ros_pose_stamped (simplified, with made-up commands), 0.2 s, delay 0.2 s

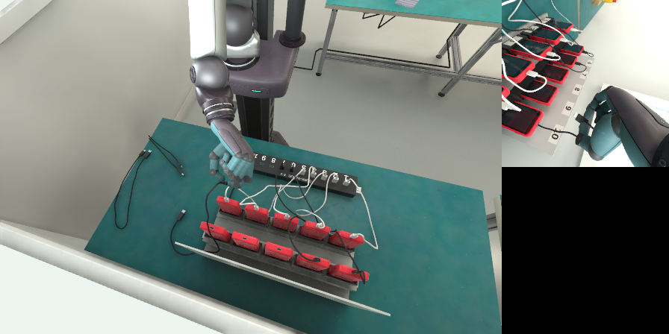R 524 125 303, 85 -16 -50, 18 98 -1, 2, tips 19 33 107, 19 56 108, 7 45 63, -10 43 56, -22 41 51. Base. Camera 678 256 754, -42 -18 -89, -28 96 -6
pose: {position: {x: 0.5239, y: 0.1255, z: 0.3032}, orientation: {x: 0.075, y: 0.864, z: -0.049, w: 0.496}}
gripper: {position: 0.0021}
thumb: {thumb_x: 0.0186, thumb_y: 0.0332, thumb_z: 0.1070}
index: {index_x: 0.0186, index_y: 0.0562, index_z: 0.1078}
middle: {middle_x: 0.0067, middle_y: 0.0445, middle_z: 0.0631}
ring: {ring_x: -0.0099, ring_y: 0.0427, ring_z: 0.0563}
little: {little_x: -0.0218, little_y: 0.0415, little_z: 0.0510}
base: {forward: 0.0000, left: 0.0000, turn_left: 0.000}

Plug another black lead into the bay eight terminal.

pose: {position: {x: 0.5650, y: 0.2154, z: 0.3079}, orientation: {x: -0.002, y: 0.771, z: -0.028, w: 0.637}}
gripper: {position: 0.0000}
thumb: {thumb_x: 0.0195, thumb_y: 0.0439, thumb_z: 0.1014}
index: {index_x: 0.0214, index_y: 0.0435, index_z: 0.0992}
middle: {middle_x: 0.0067, middle_y: 0.0441, middle_z: 0.0632}
ring: {ring_x: -0.0100, ring_y: 0.0430, ring_z: 0.0562}
little: {little_x: -0.0214, little_y: 0.0415, little_z: 0.0509}
base: {forward: 0.0000, left: 0.0001, turn_left: 0.000}
